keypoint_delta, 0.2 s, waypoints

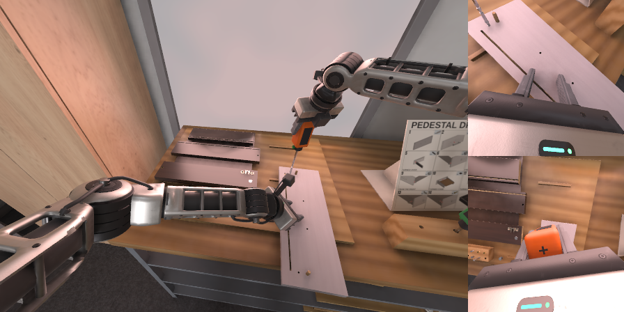R 213 306 475, -6 92 39, 98 -2 18, 42. L 186 495 308, 67 67 33, 42 3 -91, 44. Base. Camera 542, 0 66 75, 100 0 0

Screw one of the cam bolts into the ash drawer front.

R492501502531499515513501485 L497515502496505494495509494 B500500500
